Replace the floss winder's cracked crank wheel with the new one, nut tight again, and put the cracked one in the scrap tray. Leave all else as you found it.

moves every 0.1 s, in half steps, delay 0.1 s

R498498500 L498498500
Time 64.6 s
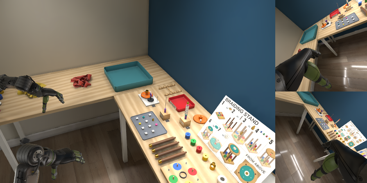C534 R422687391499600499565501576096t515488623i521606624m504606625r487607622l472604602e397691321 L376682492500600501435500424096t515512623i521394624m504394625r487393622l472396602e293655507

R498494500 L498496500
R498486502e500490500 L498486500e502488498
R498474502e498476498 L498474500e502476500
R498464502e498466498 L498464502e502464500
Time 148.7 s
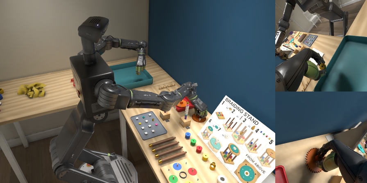C534 R599734529500600500584500445018t515528624i524563626m506560626r490540566l479539560e533668482 L497707631499600500512500599017t515471624i523440626m507439625r490457556l478459551e436644630

Rt500505499i499496499m500499499r500500499
Rt501514497i499492498m500498498r500500497l500500498
Rl501500497
Rt501509498i499495499r500500497
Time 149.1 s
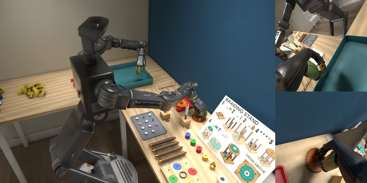C534 R599734529500600500584500445016t515530624i524562625m506559625r490540564l479539558e533668482 L497707631499600500512500599017t515471624i523440626m507439625r490457556l478459551e436644630

R500496496t501510497i499494498m500496498r500500497l501501497
R500488496t501512497i499492498m500495498r500500497
R498476498r500500497l500500498
R498460498r500500497l500500498e510478493
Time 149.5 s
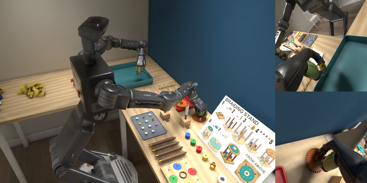C534 R599732529500600500584500446015t515530624i524562626m506559625r490540560l479540555e533667481 L497707631499600500512500599017t515471624i523440626m507439625r490457556l478459551e436644630

R498450496l500500498
R498444496t502514496i498492497m499494498r500501497l500501498
R496448498t503516495i498491497m499494497l500501498
R498466496t503518494i498490496m500493496
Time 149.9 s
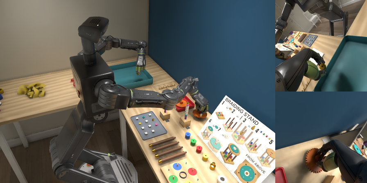C534 R599721529500600500584500446015t515530624i524561626m506559625r490541557l479541552e536662478 L497707631499600500512500599017t515471624i523440626m507439625r490457556l478459551e436644630

Rm500494497r499501499l500501499
R498498498
Rr499502499 Lt500488497
hold
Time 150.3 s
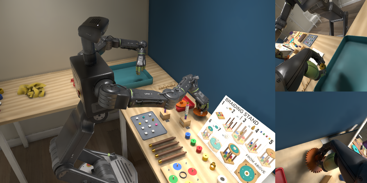C534 R599720529500600500584500445014t515531624i524562625m506559624r490542556l478542551e536661478 L497707631499600500512500599017t515471624i523440626m507439625r490457556l478459551e436644630

hold
R475486513
R452476531500498500500
R433466546500486500500
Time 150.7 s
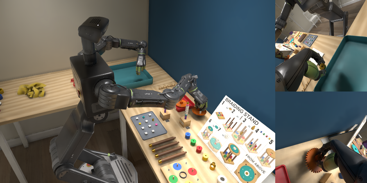C534 R595718532500600500584500446014t515531624i524562625m506559625r490543556l478542551e536661478 L498707631499600500512500599017t514471624i523440626m507439625r490457556l478459551e436644630

R423464554500472500500e504488496
R415464557500460500500
R411466559500454500500
R409470561500450500500
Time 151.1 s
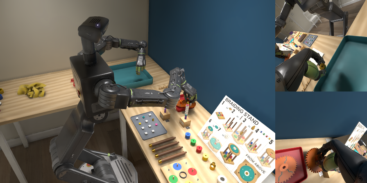C534 R577711545501600500595499470014t515531624i524562625m506559625r490543556l478542551e537659476 L497707631499600500512500599017t514471624i523440626m507439625r490457556l478459551e436644630

R410474563500450500500
R408482565502450500500e497494518
R406488565502450502500
R406494565500450502500
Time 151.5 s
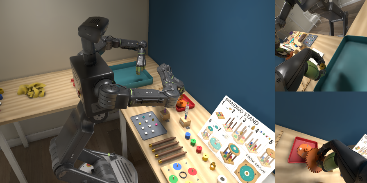C534 R557707559501600500600499507014t515531624i524562625m506559625r490543556l478542551e537659479 L497707631499600500512500599017t514471624i523440626m507439625r490457556l478459551e436644630

R408496565500450500500
R408500565500450500500e486500535
R408500565500450500500e484498539
R406500565500450500500e482500539
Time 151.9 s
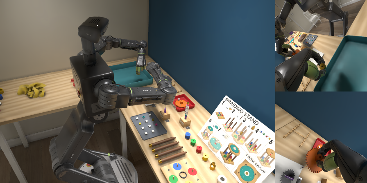C534 R537707573501600500590500544014t515531624i524562625m506559625r490543556l478542551e533659487 L497707631499600500512500599017t514471624i523440626m507439625r490457556l478459551e436644630

R406500563502450500500e480502541
R415502559502454500500e478502541 Lt502488497
R423500554500458500500e476500543
R436500543500466502500t503517495i497488496e478500537
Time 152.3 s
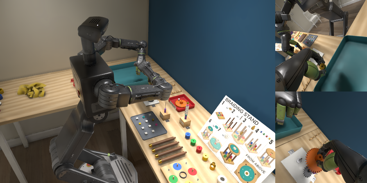C534 R518708587501600500570500572014t515531624i524562625m506559625r490543556l478542551e529659496 L497707631499600500512500599017t515471624i523440626m507439625r490457556l478459551e436644630

R452500531502474500500
R475498515502486500500
R492498502
hold
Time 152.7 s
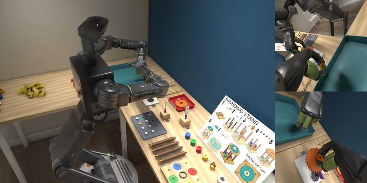C534 R512708591501600500560500580015t515531624i523562625m506559624r490543556l478542551e527659499 L497707631499600500512500599017t515471624i523440626m507439625r490457556l478459551e437644630

hold
hold
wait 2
R500498498
hold
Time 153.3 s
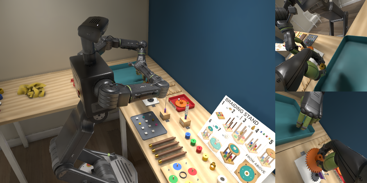C534 R512708591500600500561500579015t515531624i523562625m506559624r490543556l478542551e527659499 L497707631499600500512500599017t515471624i523440626m507439625r490457556l478459551e437644630

hold
hold
R500510496500496500500
R500522494500492500500
R500530492502492500500
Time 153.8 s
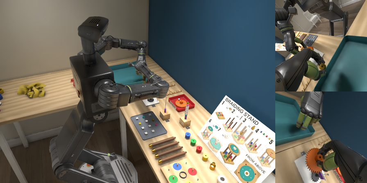C534 R512710591500600500559500581015t515531624i523562625m506559624r490543556l478542551e527661498 L497707631499600500512500599017t515471624i523440626m507439625r490457556l478459551e437644630

R500528492502492500500
R500526494502494500500
R500522496500496500500
R498518498
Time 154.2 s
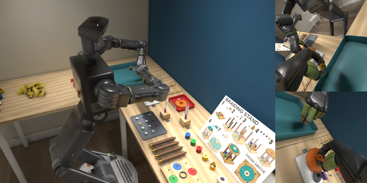C534 R512717590500600501555499584015t515531624i523562625m506559624r490543556l478542551e527664496 L497707631499600500512500599017t515471624i523440626m507439625r490457556l478459551e437644630

R498516498m500495498
R498516498
R500516496502500500500
R500514496
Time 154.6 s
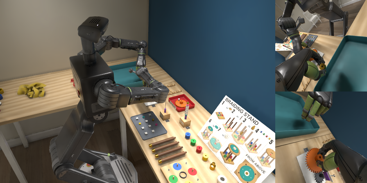C534 R512721590500600501554499584015t515531624i523562625m506559625r490543556l478542551e526667496 L497707631499600500512500599017t515471624i523440626m507439625r490457556l478459551e436644630

R500514496
hold
R498500498
hold
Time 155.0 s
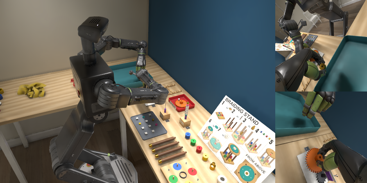C534 R512724590500600501554499584015t515531624i523562625m506559625r490543556l478542551e526668496 L497707631499600500512500599017t515471624i523440626m507439625r490457556l478459551e437644630

hold
R498504498
R498512498
R500516498
